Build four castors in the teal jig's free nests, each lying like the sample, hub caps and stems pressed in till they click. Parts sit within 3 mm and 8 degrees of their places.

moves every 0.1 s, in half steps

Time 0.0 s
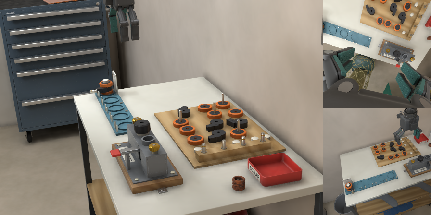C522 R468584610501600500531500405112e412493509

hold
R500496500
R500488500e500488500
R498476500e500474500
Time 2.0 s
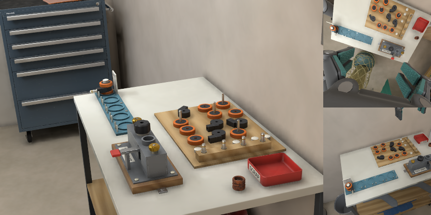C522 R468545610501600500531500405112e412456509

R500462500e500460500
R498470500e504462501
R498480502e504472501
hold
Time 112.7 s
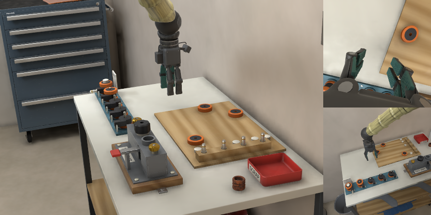C522 R503647671500600500527500404068e458518587

R593500462e516540477
R593500462e515544481
R578500469e510536490
R562504474e507532495
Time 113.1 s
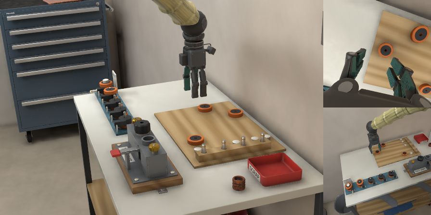C522 R523647663500600500527500404068e461527583

R542510484e506530497
R521520492
R507518497
R502508500
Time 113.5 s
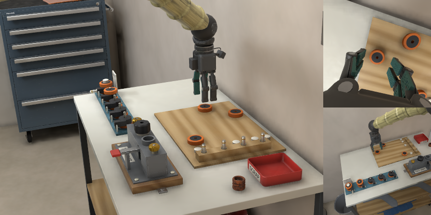C522 R529651660500600500527500404068e461532582

R498502500
R498500500
hold
hold
hold
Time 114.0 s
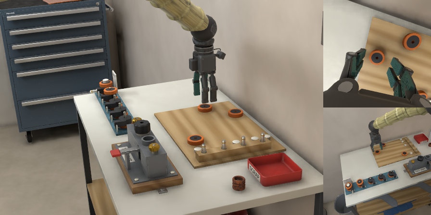C522 R529651660500600500527500404068e461532582

R498516500
R498534500498498500500
R498540500
R500534500500500500500
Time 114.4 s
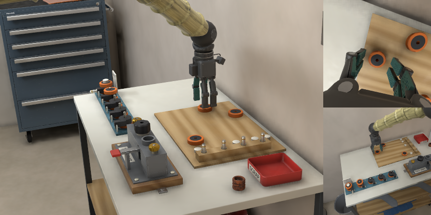C522 R529657661500600499528499404068e461536584

R500524500
R498514500
hold
hold
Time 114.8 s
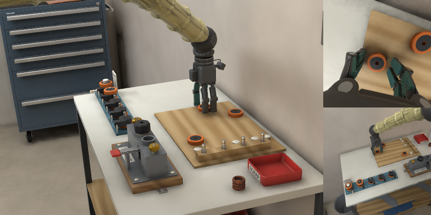C522 R529660660500600500527500404068e461539585

R500500500500500500460
R500500500500500500460
R498500500500500500460
R498500500500500500460
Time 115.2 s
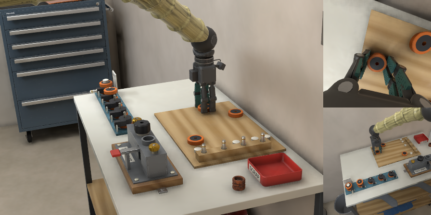C522 R529661660500600500527500404047e461539585

R500500500500500500490
R500500500500500500490
R500500500500500500490
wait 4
R498482502
R494464503
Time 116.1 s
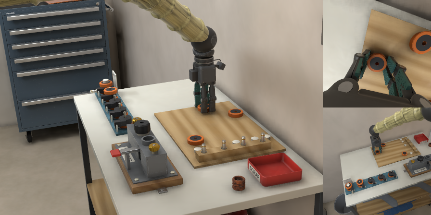C522 R529659661500600500527500404046e461538585

R481462506e500464488
R465470509e500464488
R443476513
R424476518
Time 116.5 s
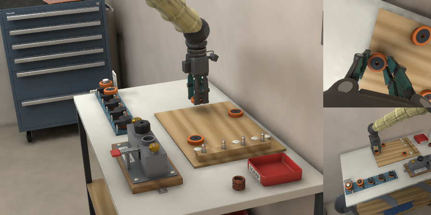C522 R522652662500600500527500404046e461529583

R407478524
R401474525e487442508
R401474525
R399476527
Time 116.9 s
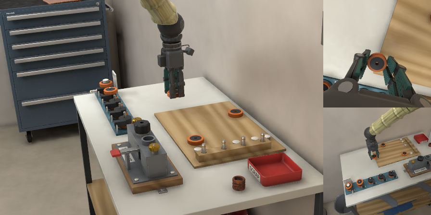C522 R501648668501600500527500404046e458515585

R399474527e478444523
R399474527e478450523
R397474527e475450527
R401476525e471450530
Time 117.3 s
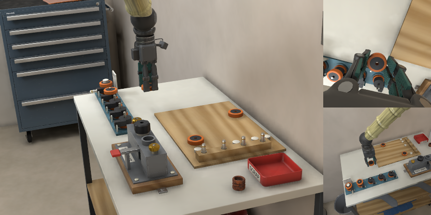C522 R478642673501600500527500404046e452502591

R415478522e473458528
R428484520e478468523
R446498514
R465512509
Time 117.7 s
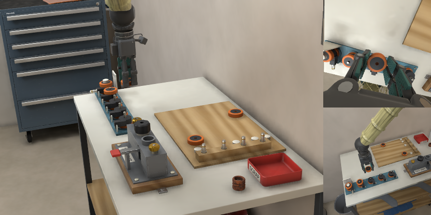C522 R462639678500600500527499404046e447495597

R483516505
R494514503
R500510500
hold
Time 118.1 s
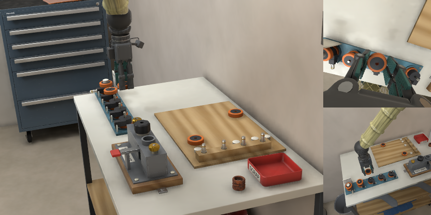C522 R460643678500600500527500404046e447496599

R500502500
hold
hold
hold
hold
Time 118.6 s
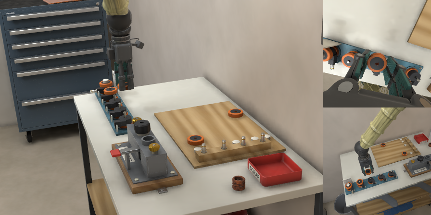C522 R460643678500600500527500404046e447496599

R483502495
R463506489
R457506488
R462506491500500502500e495494505
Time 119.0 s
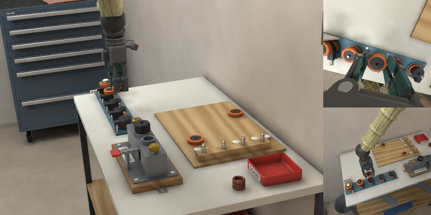C522 R455644677500600500527500404046e444494602

R475510495e500502502
R489516496e503508504
R497516496e501510506
R498514500e501510506
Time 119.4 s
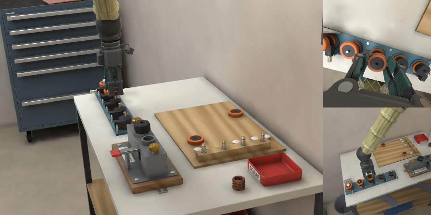C522 R451647675499600500527500404046e444495602

R498514500e501512508
R500516500e501510508
R500512500e501506504
Re500504502
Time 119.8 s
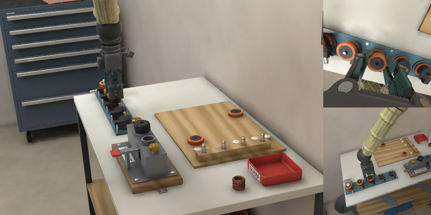C522 R451650676499600500527500404046e445497604

hold
hold
hold
R500508500
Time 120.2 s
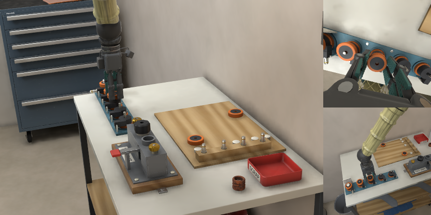C522 R451650676499600500527500404046e445497604

R500516500
R500518500
R500512500
hold
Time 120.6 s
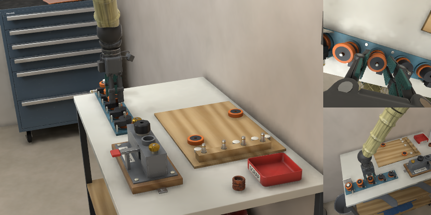C522 R451653676499600500527500404046e445499605

hold
R500502500500500500513
R500502500
hold
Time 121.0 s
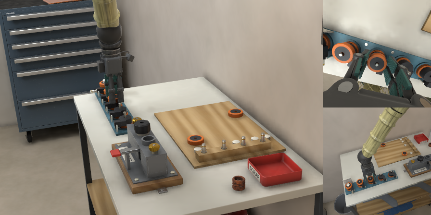C522 R451653675499600500527500404058e445499605

hold
hold
hold
R500478500
R502456498500500500509e500472478
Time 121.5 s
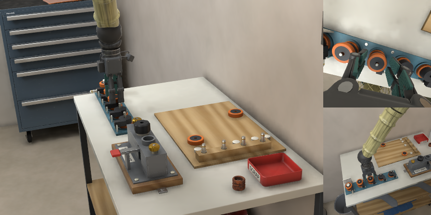C522 R451652675499600500527500404060e445498605

R512448486500498500500e505468460
R521458472500496500500e510476453
R535474461500492500500
R544492451500490500500
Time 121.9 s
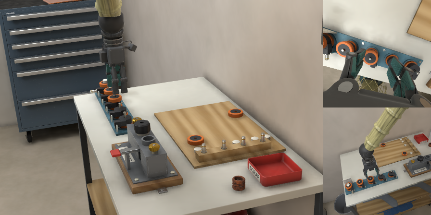C522 R455643670500600500531500405069e446492595

R552502439500488500500
R562504427500486500500e531514425
R566506420500484500500e533518414
R568506420500484500500e527518418
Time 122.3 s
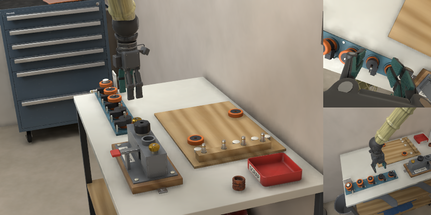C522 R468644655500600500540500409069e452494579

R569506422500484500500e524516420
R567506422500484500500e520516421
R568506420500486500500e518520421
R568506418498486498500e514520422
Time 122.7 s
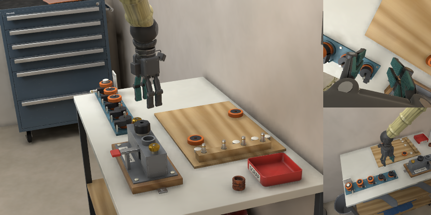C522 R483645637499600500551501414069e457499561

R568504420500484498500e512522424
R567504422500484500500e509522427
R568504420500486500500e507524428
R567506422500486498500e505526432
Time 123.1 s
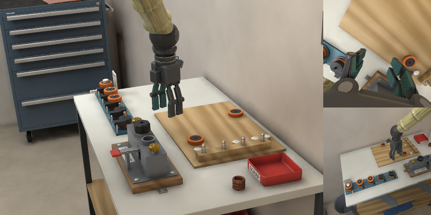C522 R498646620499600500561501421069e459504545

R567506422500484498500e504528434
R565506425500484498500e501526441
R555504435500488500500e501524453
R541504449500490500500e502522465
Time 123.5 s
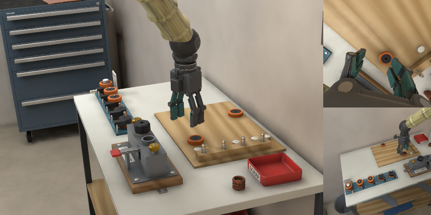C522 R512647603499600501569501428069e459510531

R529512468e503520483
R517520483498496498500e503518495
R505518495
R500510500
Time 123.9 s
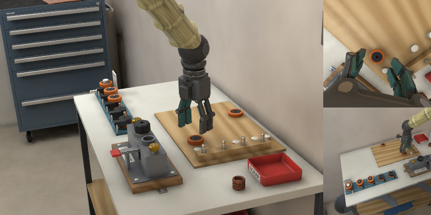C522 R516651598499600500572500430069e460514529

hold
hold
hold
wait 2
R500500500
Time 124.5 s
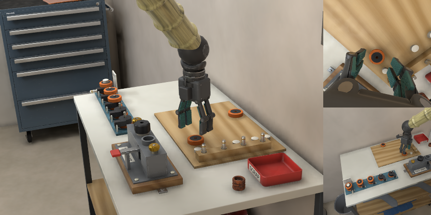C522 R516651598500600500572500430069e460514529

R498504500
R498518502
R498532502
R500536500
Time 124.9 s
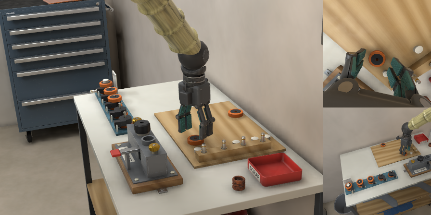C522 R516656599500600500572500430069e461516530

R498534500
R498524500
R498514500
R500506500
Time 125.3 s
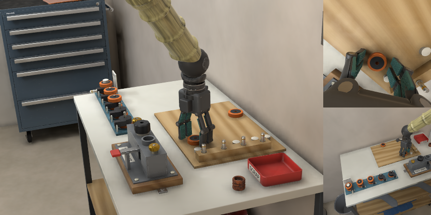C522 R516661598500600500572500430069e462519532

R500502502
hold
R498500500502500500460
R498498500502500500460
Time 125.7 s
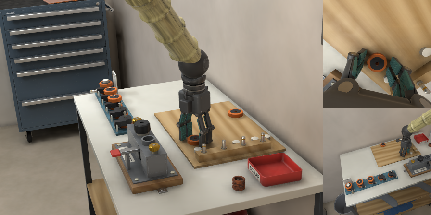C522 R516661598500600500572500430055e462520532

R500498500500500500460
R500500500500500500460
R500500502500500500490
R500498500500500500490
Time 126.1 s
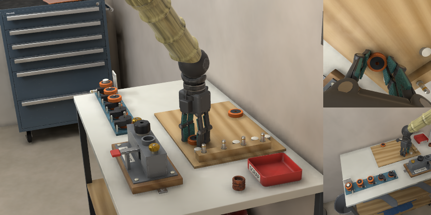C522 R516661599500600500572500430046e462520532

R498500500500500500490
R498500500
hold
hold
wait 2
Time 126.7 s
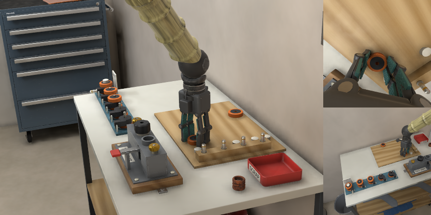C522 R516661599500600500572500430046e462520532

R498482502e496490491
R497464505e494478491
R488462512498504500500e494474499
R478472524498508500500
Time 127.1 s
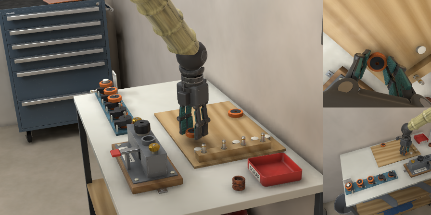C522 R514655600500600500570500429046e461516531

R467480541500510500500
R455482555500512500500
R445480565500516500500e497466549
R436478573500518500500e496466554
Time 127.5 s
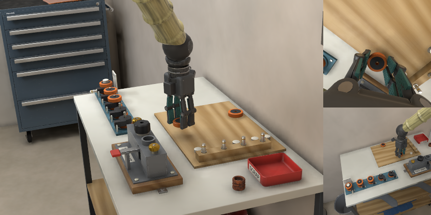C522 R504651613500600500562500422046e460509539

R433478578500520500500e493464560
R435478577500520502500e492468565
R435478577500518502500e488466567
R435476577500518500500e486466568
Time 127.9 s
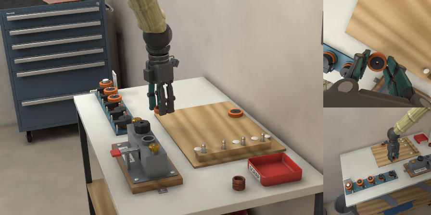C522 R490646630500600500550500414046e458501553

R435478575500520500500
R435478577500520502500
R435478577500518502500e479472571
R437478575500518500500e478474567
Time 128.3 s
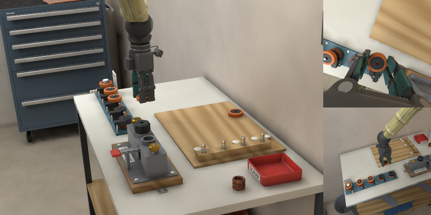C522 R476641646500600500537500407046e454494569

R443480566500516500500
R453488552500514500500
R467502539500510502500
R479512526500506502500
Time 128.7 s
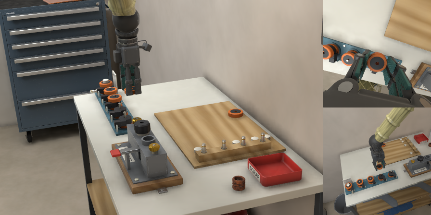C522 R467640657500600500528500404046e450490582

R490516512
R496514503
R498508500
R500506500
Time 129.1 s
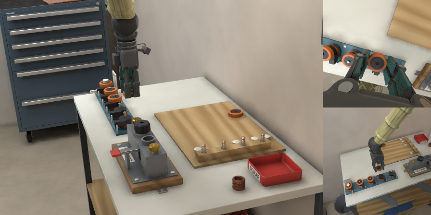C522 R466643658499600500527500404046e450492585

hold
hold
hold
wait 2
R481502495e496494503
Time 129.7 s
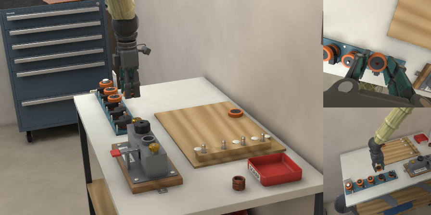C522 R466643658499600500528500404046e450492585

R464506491e490486510
R457506488500502498500e486482515
R461506489e488486514
R476510492e494494511
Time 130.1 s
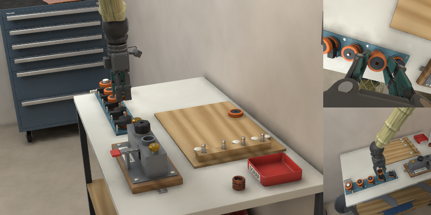C522 R458644656501600500527500404046e447489588

R487514496500500502500e500504508
R496516499e501508508
R498516500e501510508
R500516500e503510506
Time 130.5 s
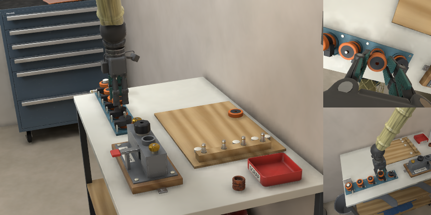C522 R456648655500600500527500404046e448491590

R500514500e503510506
R500510500
R500504500
hold
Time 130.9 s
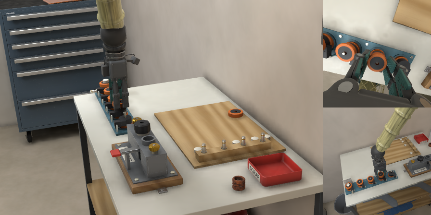C522 R456650655500600500527500404046e448492591

hold
R500508500
R500518500
R498518500
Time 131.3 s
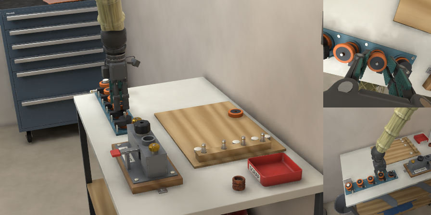C522 R456652655500600500527500404046e448494591

R498510500
R498504500
hold
R500502500
hold
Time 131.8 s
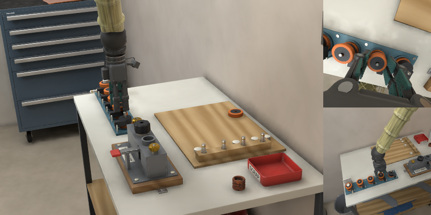C522 R456653655500600500527500404046e448494592

R500502500500500500513
hold
hold
hold
